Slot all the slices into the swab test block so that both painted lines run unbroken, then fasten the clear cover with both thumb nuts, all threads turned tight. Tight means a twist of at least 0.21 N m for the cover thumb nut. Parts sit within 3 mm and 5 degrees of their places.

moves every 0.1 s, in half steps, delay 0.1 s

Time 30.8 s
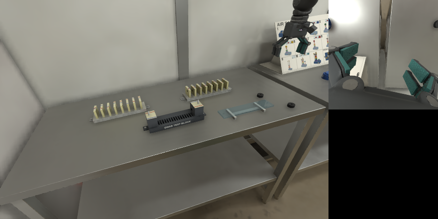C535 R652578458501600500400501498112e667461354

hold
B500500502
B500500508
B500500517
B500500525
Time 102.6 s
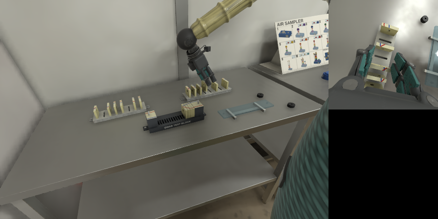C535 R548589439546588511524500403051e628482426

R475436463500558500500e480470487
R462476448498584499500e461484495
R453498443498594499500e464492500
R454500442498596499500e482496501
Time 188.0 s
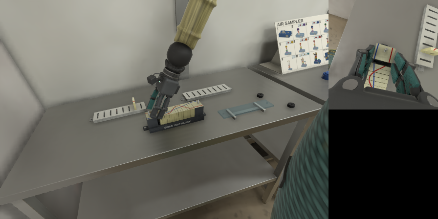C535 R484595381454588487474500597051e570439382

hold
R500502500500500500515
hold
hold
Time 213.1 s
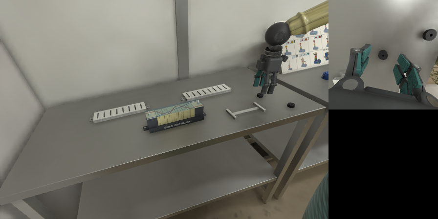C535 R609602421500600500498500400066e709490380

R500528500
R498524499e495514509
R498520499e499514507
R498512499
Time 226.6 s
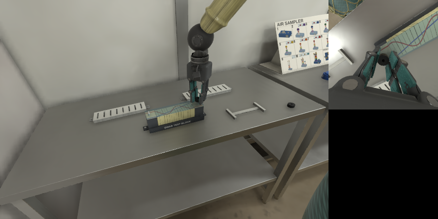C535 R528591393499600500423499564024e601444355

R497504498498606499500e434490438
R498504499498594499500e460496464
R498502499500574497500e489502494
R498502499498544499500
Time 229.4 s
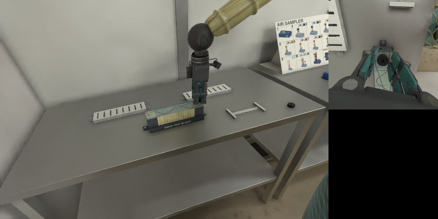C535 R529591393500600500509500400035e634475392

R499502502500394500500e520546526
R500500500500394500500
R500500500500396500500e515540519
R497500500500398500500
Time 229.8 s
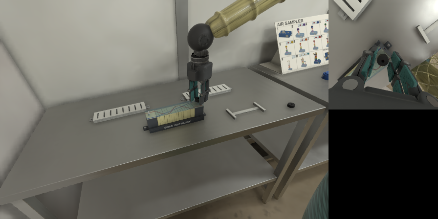C535 R529591393500600500578500438035e639485397

R497500500500398500500e512538517
R498500499500398500500
R498500499500408500500e509532512
R498500499500424500500
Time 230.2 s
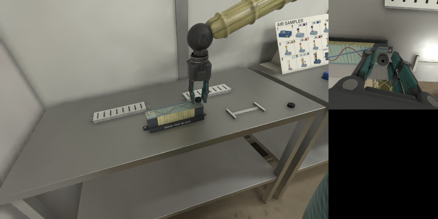C535 R528591394500600500598500520035e642495402

R498500499500452500500
R500500500500480500500
hold
hold
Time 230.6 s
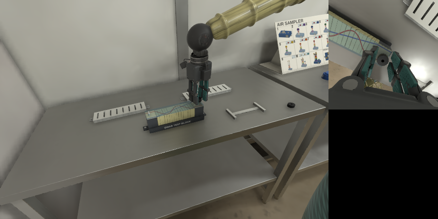C535 R528591393500600500587500549035e642496402

R500500500500520500465e500500500
R500500500500542500500
R500500500500568500500e495480494
R503498500500590500500
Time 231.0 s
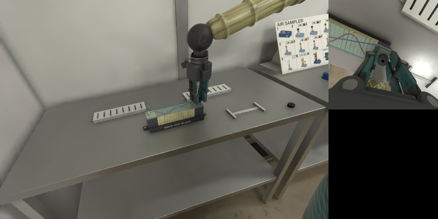C535 R528591393500600500596500528025e642494401

R503500500500602500500e488466486
R503500500501604498500e488468486
R503500500501604498500
R501500498498602499500e485460481
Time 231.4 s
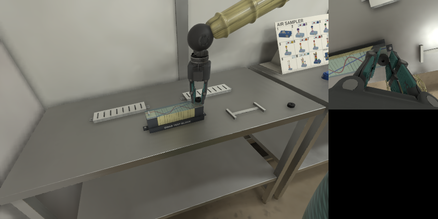C535 R528591393500600500589500454025e639487398

R501500498498604499500e485462481
R502500497500606497500e480458477
R502500497500608497500
R502500497500608497500e474452472
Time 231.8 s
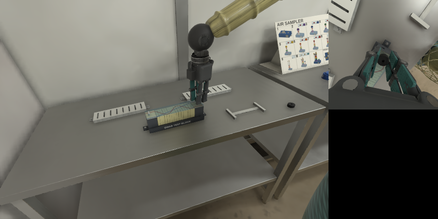C535 R529591393499600500529500404025e635477393

R502500497500608497500
R501500496498608499500e470452467
R500500497498608499500e467454464
R500500497498608499500e462452461
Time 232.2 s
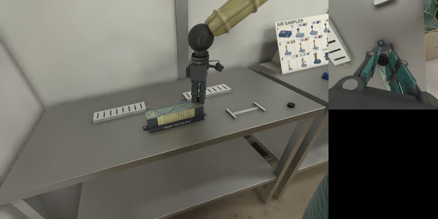C535 R529591393499600500458500409025e631469388

R500500497500608497500e458450457
R500500497500606497500
R498500496501606498500e448452447
R498500496501608498500
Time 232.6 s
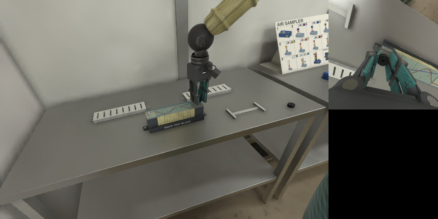C535 R528591393499600500402499479025e619456376

R498502496500608500500
R497502498498608499500e438460439
R498502499500608497500e440468441
R498502499500608497500
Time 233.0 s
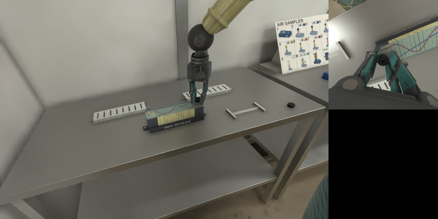C535 R528591393499600500413499549025e610449366

R498502499500608497500e433474436
R498502499500606497500
R498502499500594497500
R498502499500576497500e453492456
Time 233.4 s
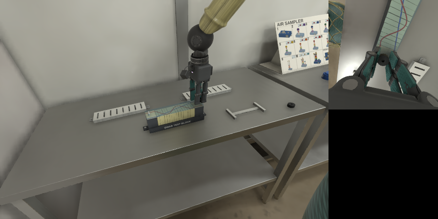C535 R528591393499600500477500597025e597443352

R498502499500546500500
R498502499500518500500
hold
hold
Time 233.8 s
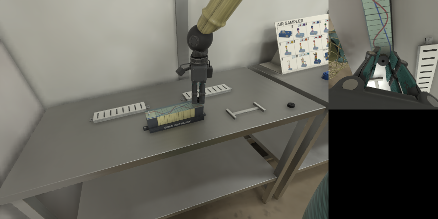C535 R528591393500600500516500599025e590442345

R498502499500480500510
R500502497500456500500
R500502497500428500500
R500500497500404500500e557516557
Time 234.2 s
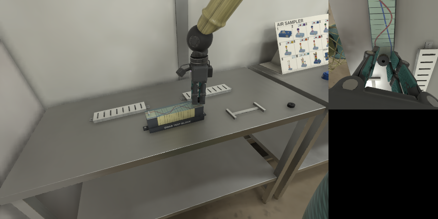C535 R528591393500600500493500600035e595443350

R501498498500392500500
R502498501500392500500e565526566
R500500500500392500500
R498500499500392500500e561536565
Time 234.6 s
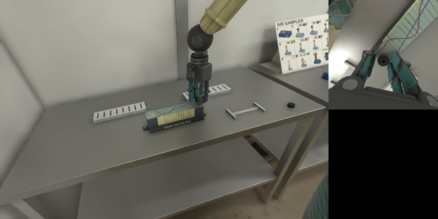C535 R528591393500600500423500564035e608448364

R501500498500392500500
R503500500499392502500e557544560
R501500498500392500500e556550559
R502500501500394500500
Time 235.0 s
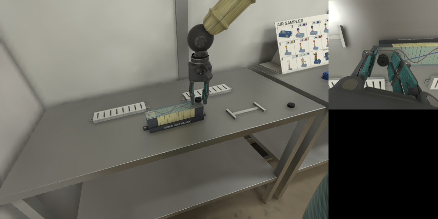C535 R528591392500600500401500485035e621458377

R502500501498394499500e545552550
R502500501500392500500
R502500501500392500500e538552542
R500500500500392500500
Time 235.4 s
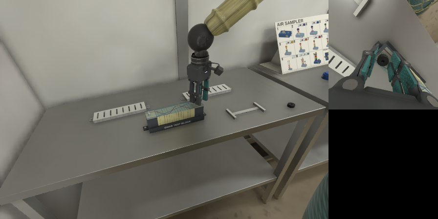C535 R529591393500600500436500423035e628466385

R499500502500392500500e529552535
R499500502500392500500
R502502501500394500500e524548528
R500500500500398500500
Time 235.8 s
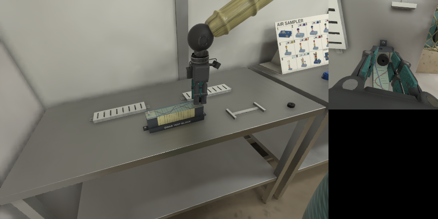C535 R529591393500600500513500401035e635477393

R500500500500398500500e518542522
R497500500500396500500
R497502500500396500500e514540518
R499500502500398500500
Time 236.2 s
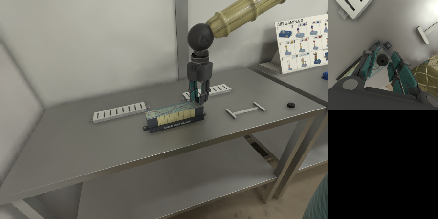C535 R529591393500600500586500448035e640489399

R500500500500398500500e515538517
R498500499500398500500
R498502499500408500500e509530512
R498500499500422500500
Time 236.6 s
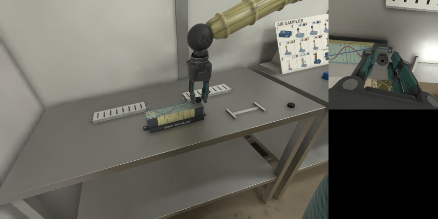C535 R528591394500600500597500523035e642496402

R498500499500450500500
R498498499500480500500
hold
R500500500
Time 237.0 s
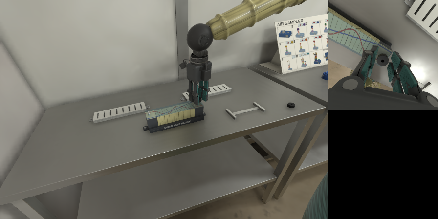C535 R528591393500600500586500552035e642497403

R500500500500500500465
R500500500500512500500e502504501
R500500500500530500500
R502500501500556500500e496484495
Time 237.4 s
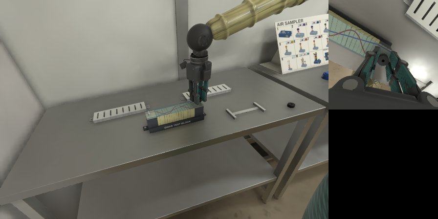C535 R528591393500600500589500546025e642498403

R502500501500584500500e495476491
R502500501500598500500
R502500501500604500500e491466485
R503500500501604498500
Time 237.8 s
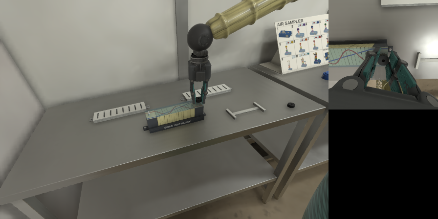C535 R528591393500600500597500474025e641491400

R503500500501604498500e487464485
R503500500501604498500
R503500500501604498500e483460479
R504500498500604497500
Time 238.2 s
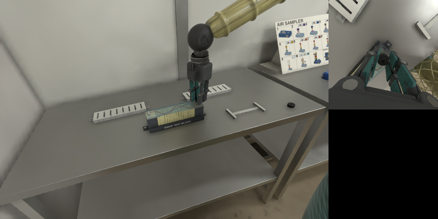C535 R528591393499600500558500419025e639485397

R502500497498606499500e478454476
R502500497498608499500e475454473
R502500497500608497500e471452469
R502502497500610497500
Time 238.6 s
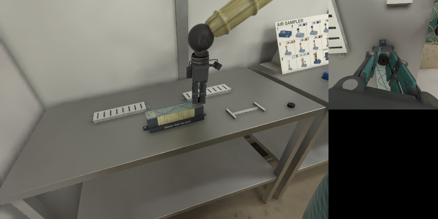C535 R528591393499600500482500402025e634475392

R501502496498610499500e464450462
R501502496498608499500e464454462
R501502496498608499500e458452457
R500502497498610499500e453452453
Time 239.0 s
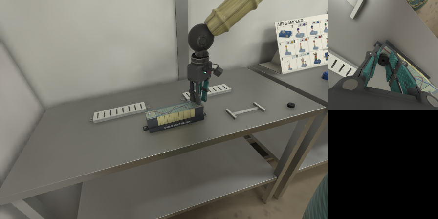C535 R528591393499600500410499456025e625461381

R498502496498610499500
R498502496498608499500e445454444
R498502496500608497500e445460444
R498502496500610497500
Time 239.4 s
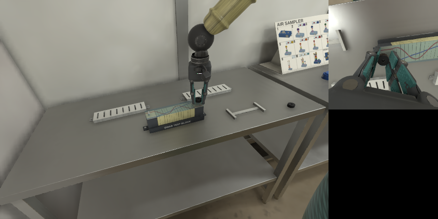C535 R528591393499600500407499536025e614452369

R497502498500610497500e435464437
R497502498500608497500
R498504499498608499500e432474437
R498504499498604499500e437480441
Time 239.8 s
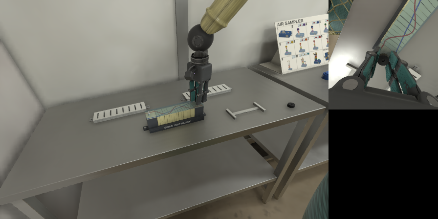C535 R528591393499600500463500593025e601444356

R498504499500588497500
R498504499500564497500e458494462
R498504499500534500500
R498502499500510500500
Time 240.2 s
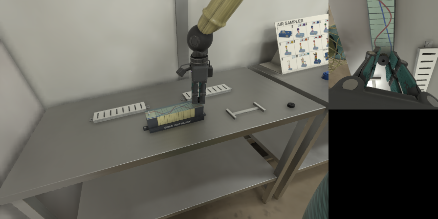C535 R528591393500600500511500599025e593442348

hold
hold
R498502499500482500510
R497502498500458500500
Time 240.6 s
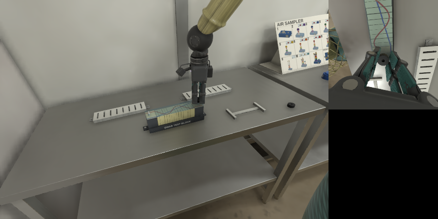C535 R528591393500600500506500600028e593443348

R500502497500428500500e538512542
R501500498500404500500
R503500500500394500500e564524565
R501500498500394500500
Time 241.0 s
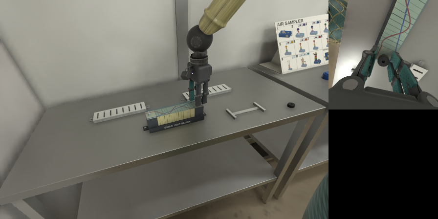C535 R528592393500600500443500582035e604446359

R500500500500394500500e562534563
R500500500500392500500
R501500498499392502500e559544561
R501500498499392502500e557548560
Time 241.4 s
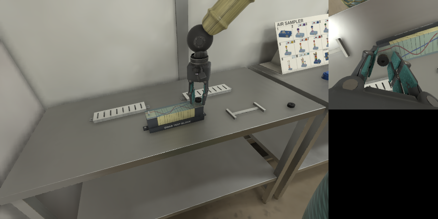C535 R528592392500600500401500513035e617454373

R502500501500392500500e553550556
R502500501500392500500
R500500500500394500500e543552546
R500500500500394500500
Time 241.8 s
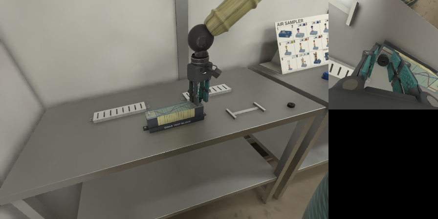C535 R529592393500600500417500444035e625462382

R502500501500392500500e535552540
R500500500500392500500
R500500500500392500500e530550533
R499500502500392500500
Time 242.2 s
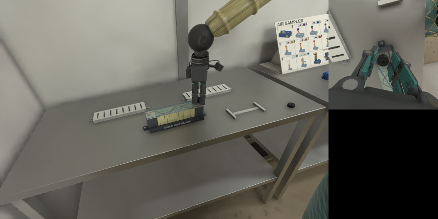C535 R529591393500600500496500400035e635476392

R499500502500394500500e522546527
R498500499500396500500
R500502500500398500500e518542522
R499500502500398500500
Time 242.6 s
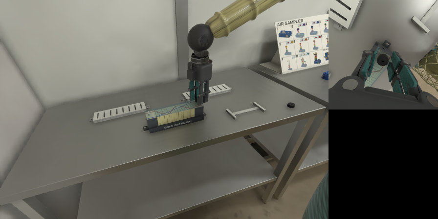C535 R529591393500600500569500428035e639486398

R499500502500396500500e514540518
R498500499500396500500
R498500499500398500500e512536514
R497500500500398500500
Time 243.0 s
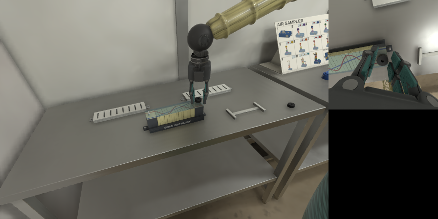C535 R529591393500600500599500489035e641492401

R498502499500408500500e507530511
R498500499500424500500
R500500500500450500500
R500500500500478500500
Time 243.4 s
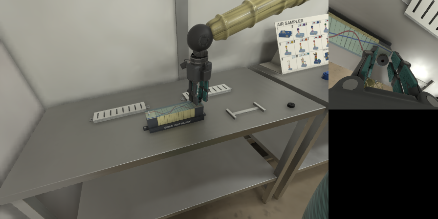C535 R528592393500600500585500553035e643498403

hold
hold
R500500500500520500465e500500500
R500500500500542500500
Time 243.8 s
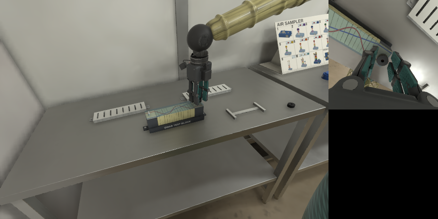C535 R528592393500600500587500550033e643498403

R501500498500568500500e495482494
R502498501500592500500e495474491
R502498501500602500500e491470488
R503498500501602498500
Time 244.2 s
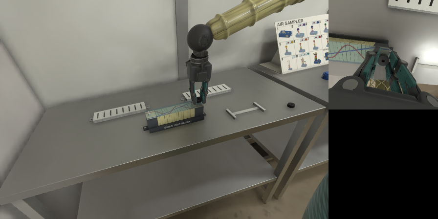C535 R528592393500600500599500489025e641494401

R503498500501602498500e489464484
R503500500501604498500
R503500500500604500500e486460482
R503500500498604499500e484462482
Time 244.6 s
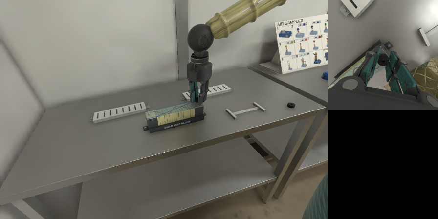C535 R528592393499600500563500422025e639485398

R502500497500604497500e482458478
R502500497500606497500
R502500497500608497500e475454473
R502500497500608497500
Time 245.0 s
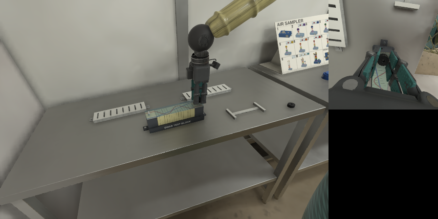C535 R529592393499600500487500401025e635476392

R501500496498608499500e470452467
R501500496498610499500e467452464
R501500496498610499500e462450461
R500500497498608499500e459450458
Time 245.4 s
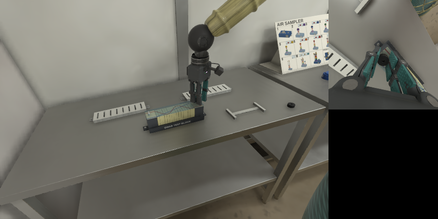C535 R528592393499600500418499443025e627465384

R500500497498608499500e454452454
R498500496498608499500e451452449
R498500496500608497500e446454445
R498500496500608497500
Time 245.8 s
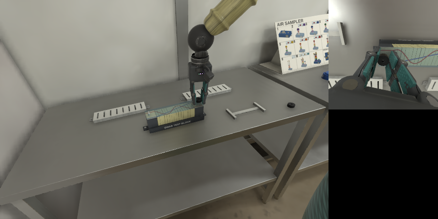C535 R528592393499600500402499521025e617455373

R498500496500608497500e438458439
R497500498500608497500
R498502499500608497500e435468437
R498502499500610497500
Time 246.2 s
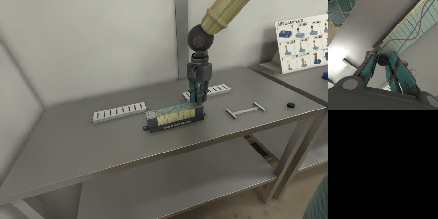C535 R528592393499600500440500580025e608448364

R498502499501598498500e441478442
R498502499501582498500
R498502499500554500500
R497502498500524500500
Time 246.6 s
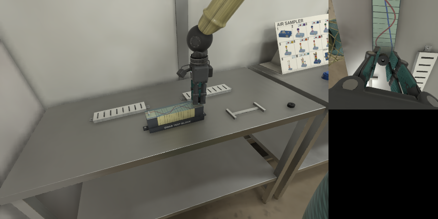C535 R528592393500600500505500600025e595443350

hold
hold
R497500498499518502500
R497502498499532502500
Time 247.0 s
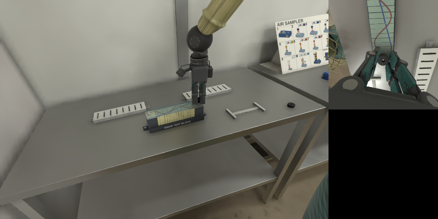C535 R528592393500600500511500599024e594443349

R497502498500538500500
R496502499500538500500
R496502499500526500500e489500489
hold
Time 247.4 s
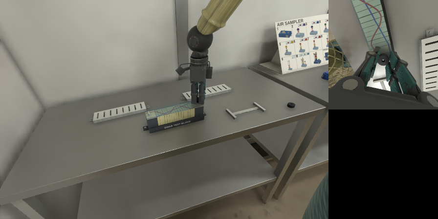C535 R528592393501600500533500594024e590442346

hold
hold
R497502500500504500521
hold
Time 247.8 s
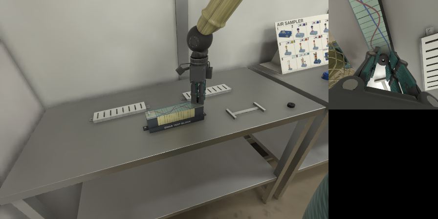C535 R528592393500600500534500594028e590442345

R498500499
hold
hold
hold
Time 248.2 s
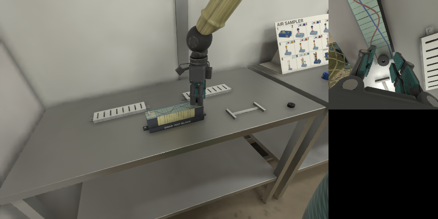C535 R528592393501600500535500594045e590442345

hold
R501478498500498500500
R511458499500490500500
R553462500500460500500
R596480504500428500500e618476541
